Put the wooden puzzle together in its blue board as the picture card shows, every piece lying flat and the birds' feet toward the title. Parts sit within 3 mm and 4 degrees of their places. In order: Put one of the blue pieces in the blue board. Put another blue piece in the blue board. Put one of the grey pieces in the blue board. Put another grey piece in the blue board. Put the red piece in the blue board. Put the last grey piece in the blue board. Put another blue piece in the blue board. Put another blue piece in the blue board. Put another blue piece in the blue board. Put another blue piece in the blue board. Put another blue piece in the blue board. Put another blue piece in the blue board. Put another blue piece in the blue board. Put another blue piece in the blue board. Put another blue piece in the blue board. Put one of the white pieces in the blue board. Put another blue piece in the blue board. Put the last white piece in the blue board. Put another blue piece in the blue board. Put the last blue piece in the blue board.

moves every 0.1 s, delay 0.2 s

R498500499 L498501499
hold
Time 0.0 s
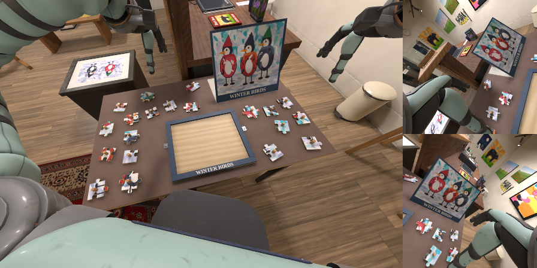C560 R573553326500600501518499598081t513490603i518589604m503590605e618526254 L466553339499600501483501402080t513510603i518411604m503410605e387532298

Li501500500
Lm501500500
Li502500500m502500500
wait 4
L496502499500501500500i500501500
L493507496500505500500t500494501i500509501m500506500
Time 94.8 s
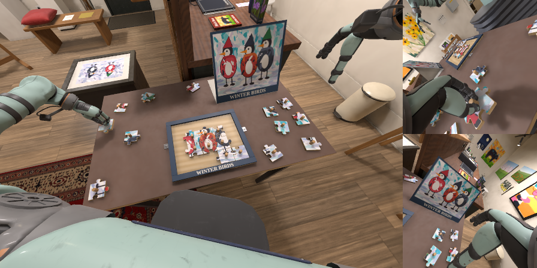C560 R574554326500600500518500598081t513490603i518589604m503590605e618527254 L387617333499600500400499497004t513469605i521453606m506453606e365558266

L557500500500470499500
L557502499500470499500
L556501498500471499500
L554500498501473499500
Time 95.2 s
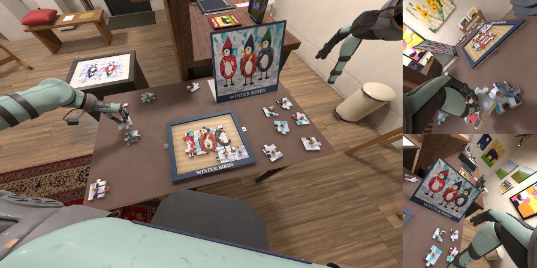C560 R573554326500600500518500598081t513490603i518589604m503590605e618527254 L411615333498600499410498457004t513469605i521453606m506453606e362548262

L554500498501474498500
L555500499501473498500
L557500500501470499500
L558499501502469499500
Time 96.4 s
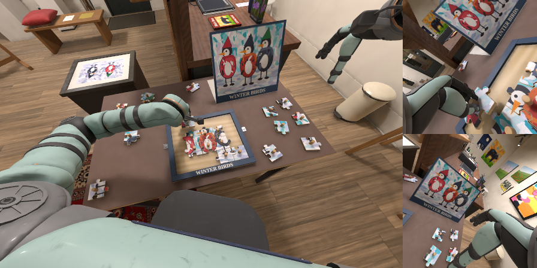C560 R573554326500600500518500598081t513490603i518589604m503590605e617527254 L479616332500600500502500400004t513469605i521453606m506453606e400583298

hold
hold
L498502500
L498505500501499499500
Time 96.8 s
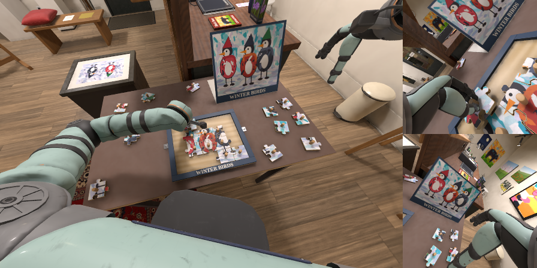C560 R573554326500600500518500598081t513490603i518589604m503590605e618527254 L479621332499600500503500400004t513469605i521453606m506453606e402586297

L498507501501497500500
L498506501501498500500
L498505500
L498505499
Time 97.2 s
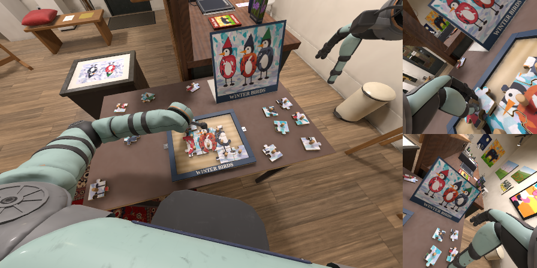C560 R573554326500600500518500598081t513490603i518589604m503590605e618527254 L479622332499600501505501400004t513469605i521453606m506453606e403587297

L498506500
L498506500
L498506500
hold
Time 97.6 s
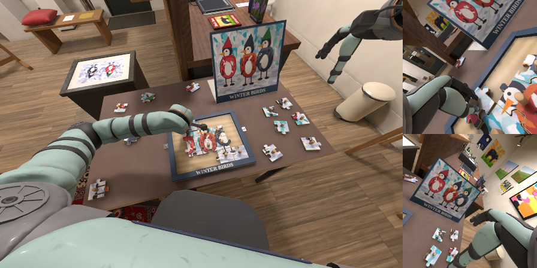C560 R573554326500600500518500598081t513490603i518589604m503590605e617527254 L479624332500600502505502400004t513469605i521453606m506453606e403588297

hold
L498502500
hold
L498502500500499500500t501492497i498505498m499504498
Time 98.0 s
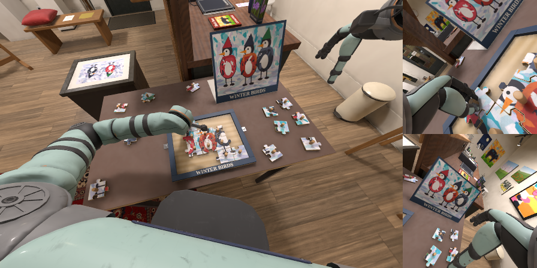C560 R573554326500600500518500598081t513490603i518589604m503590605e617527254 L479625332500600502505502400004t513469605i521453606m506453606e403588296

Lt500497499i499502499m500501499
Lt500501500i500499500m500499500
Lt500501500i500498500m500499500
Lt500502500i500498500m500498500
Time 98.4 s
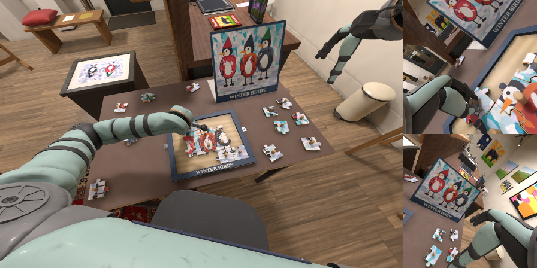C560 R573554326500600500518500598081t513490603i518589604m503590605e617527254 L479625332499600502506502400006t513470605i521452605m506452606e403588296

L498501500t500502500i500498500m500497500
L499498500t500505500i500494500m500494500
L499490500t500509500i500490500m500491500e514499511
L498481500t500507500i500492500e514495514
L498473500
